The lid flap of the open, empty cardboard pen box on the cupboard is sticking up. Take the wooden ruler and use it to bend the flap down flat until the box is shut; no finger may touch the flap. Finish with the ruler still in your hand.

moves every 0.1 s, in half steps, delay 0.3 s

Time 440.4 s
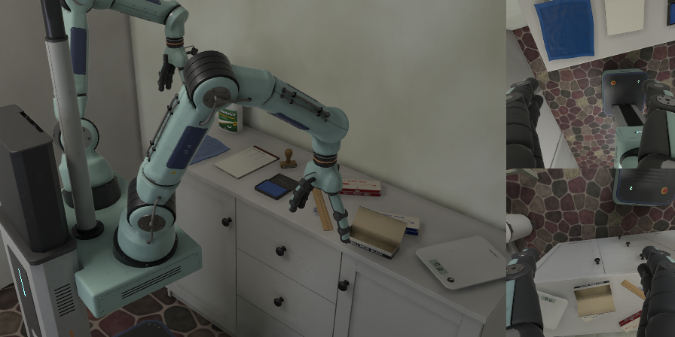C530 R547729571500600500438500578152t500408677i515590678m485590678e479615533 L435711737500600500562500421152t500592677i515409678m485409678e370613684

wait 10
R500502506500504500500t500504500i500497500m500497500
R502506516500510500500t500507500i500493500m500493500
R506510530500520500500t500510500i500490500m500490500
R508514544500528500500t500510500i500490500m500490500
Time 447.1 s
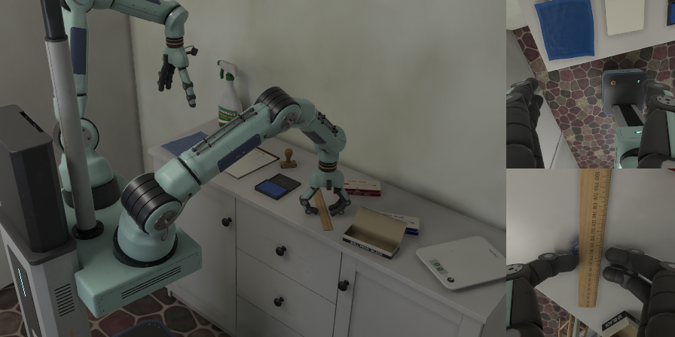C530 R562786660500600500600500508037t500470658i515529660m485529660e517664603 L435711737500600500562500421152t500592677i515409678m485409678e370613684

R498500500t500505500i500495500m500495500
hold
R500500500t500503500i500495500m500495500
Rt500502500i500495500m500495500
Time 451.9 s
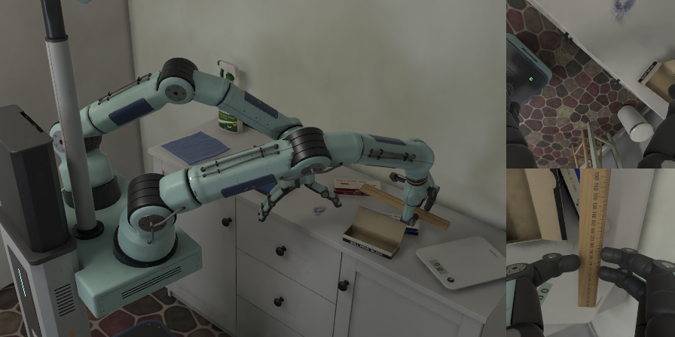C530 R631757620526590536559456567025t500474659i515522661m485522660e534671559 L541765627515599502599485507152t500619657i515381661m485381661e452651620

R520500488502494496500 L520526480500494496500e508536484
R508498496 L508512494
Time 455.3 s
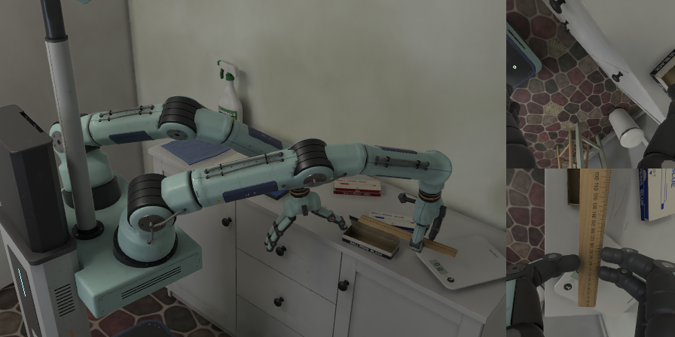C530 R627765594510599513557484581025t500474659i515522660m485522661e536679560 L542777615517599503597483517152t500618657i515381661m485381661e453668600

R490536488492500500500 L472464510498500510500
R496532494 L488484504
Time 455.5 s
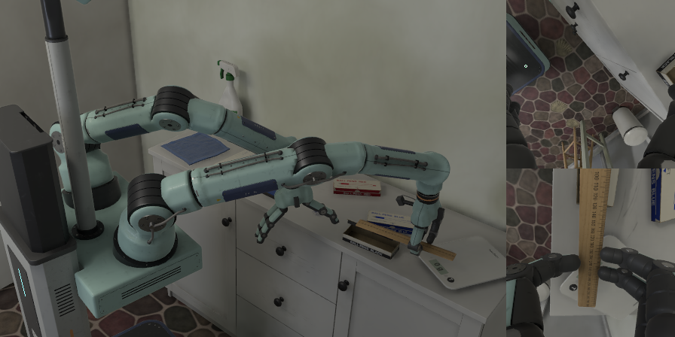C530 R625767592509599508557488582025t500474659i515522660m485522661e536678561 L535771616512599502598487517152t500619657i515381661m485381661e449661600

R498524496498500500500 L496496502
R500516498
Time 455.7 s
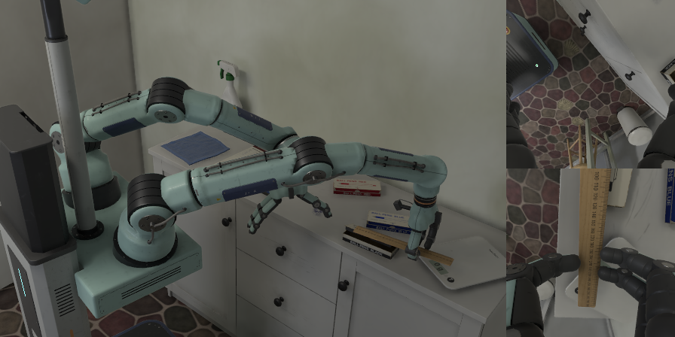C530 R624771590508600504557492582025t500474659i515522660m485522660e536679561 L530765618508600501598492517152t500619657i515381661m485381661e447656601

R500506500
L500500500
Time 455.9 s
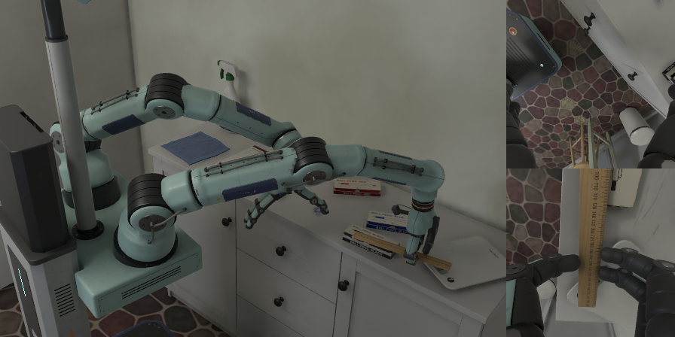C530 R623774589508600502557493582025t500474659i515522660m485522660e536679561 L528763618506600500598494517152t500619656i515381661m485381661e446654601

R500492500
R500480500
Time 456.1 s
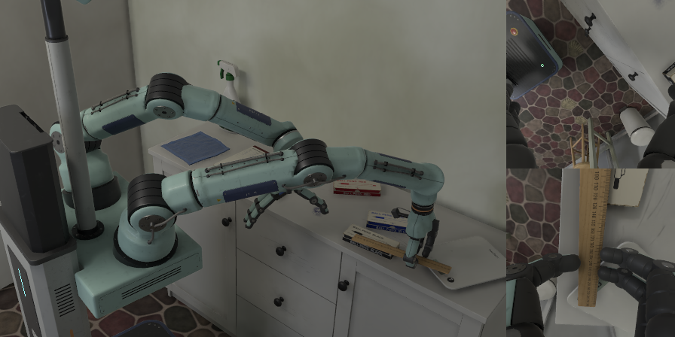C530 R623776589508600502557494582025t500474659i515522660m485522661e537681562 L528763618506600501598494517152t500619656i515381661m485381661e446654601

R500460500e494480490
R498446500
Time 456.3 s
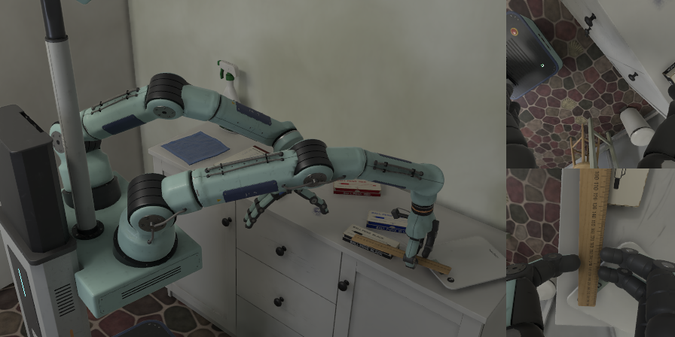C530 R623777589508600502557494582025t500474659i515522660m485522661e537681562 L528763618506600501598494517152t500619656i515381661m485381661e446654602

R500440500
R498444502
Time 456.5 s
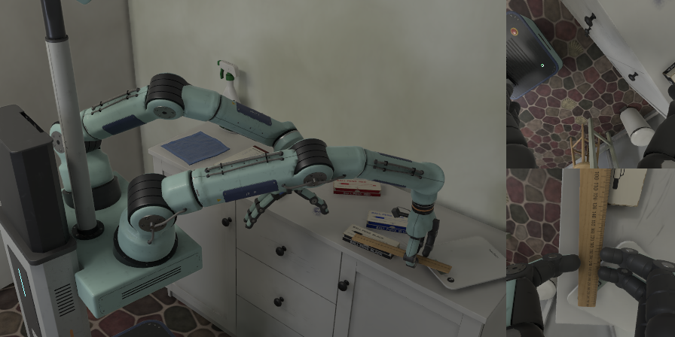C530 R623775589508600502557494582025t500474659i515522660m485522661e536680562 L528763618505600501598495517152t500619656i515381661m485381661e446654601

R500456502
R500472500
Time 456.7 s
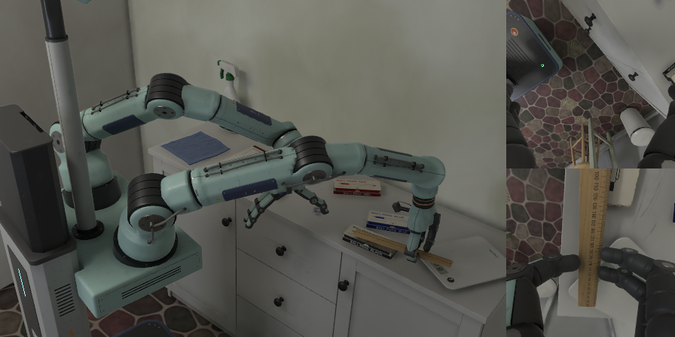C530 R623769589508600502557494582025t500474659i515522660m485522661e536677560 L528763618505600501598495517152t500619656i515381661m485381661e446654601

R500486500
hold
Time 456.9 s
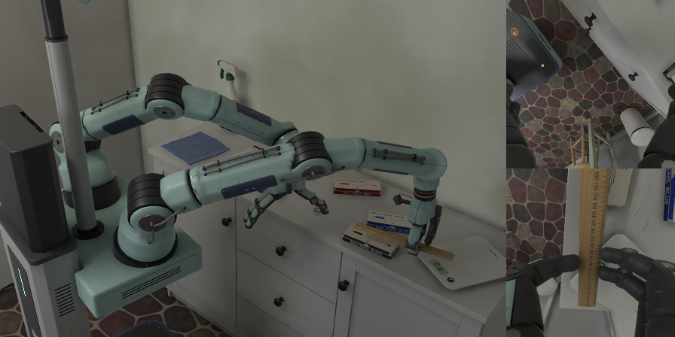C530 R623763589508600502557494582025t500474659i515522660m485522661e535674560 L528763618505600501598495517152t500619656i515381661m485381661e446654601

Rt500514492
hold
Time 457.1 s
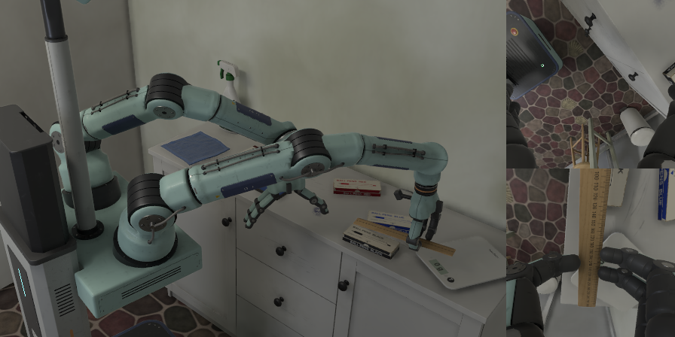C530 R623760589508600502557494582025t500474659i515522660m485522661e534673561 L528763618505600501598494517152t500619656i515381661m485381661e446654601

hold
hold
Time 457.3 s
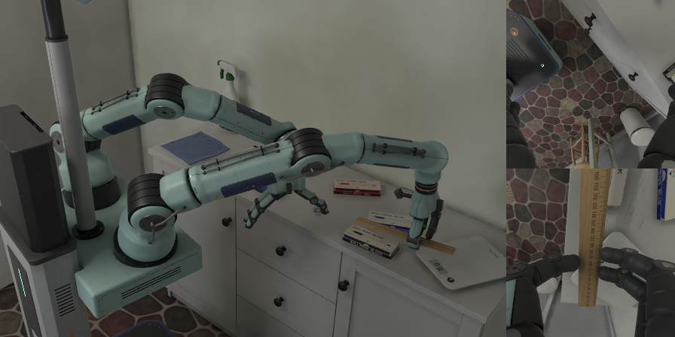C530 R623759589508600502557494582025t500474659i515522660m485522661e534673561 L528763618505600501598494517152t500619656i515381661m485381661e446654601

hold
hold
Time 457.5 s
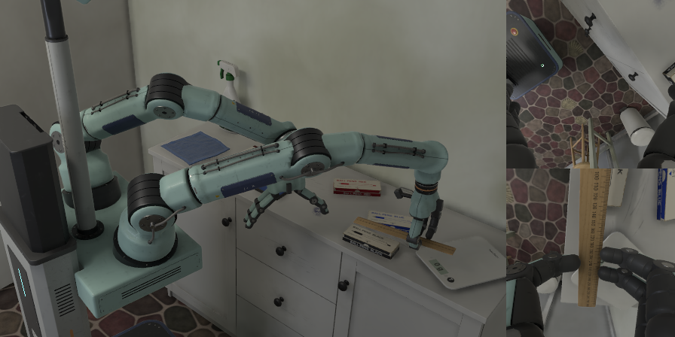C530 R623759589508600502557494582025t500474659i515522660m485522661e534673561 L528763618505600501598494517152t500619656i515381661m485381661e446654601

hold
hold
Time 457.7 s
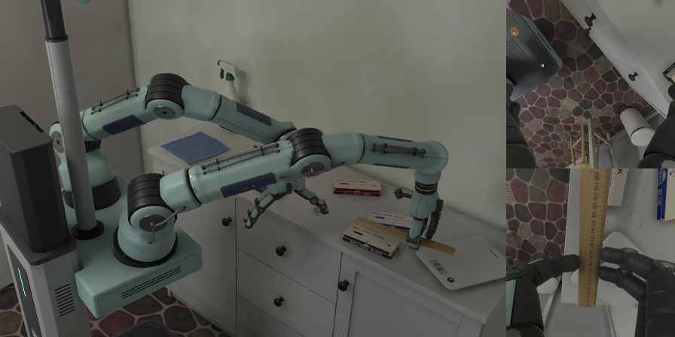C530 R623759589508600502557494582025t500474659i515522660m485522661e534673561 L528763618506600501598494517152t500619656i515381661m485381661e446654601

hold
hold
